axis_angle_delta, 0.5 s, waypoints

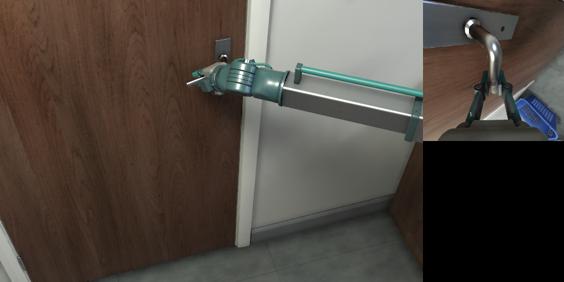R 909 -745 998, 25 -75 -61, -22 56 -80, 14. Camera 1182 376 2077, -17 -63 -76, -96 26 0

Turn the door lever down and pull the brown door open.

position: -2.4 0.2 -3.8; rotation: -0.03 1.00 -0.03 32.4; gripper: 0.0
